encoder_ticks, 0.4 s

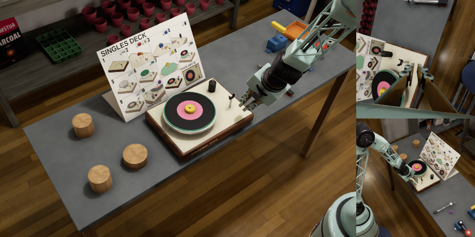R joints -3 17 140 60 -4 23, 625 9 144, 41 -4 -91, -90 -17 -40, 12. Torso joints 159. Camera 0 806 1207, 52 -38 -76, -58 -81 1
2015,2246,3646,2731,1999,2308,12,159

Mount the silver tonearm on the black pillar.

2152,2284,3575,2546,2137,2207,12,159
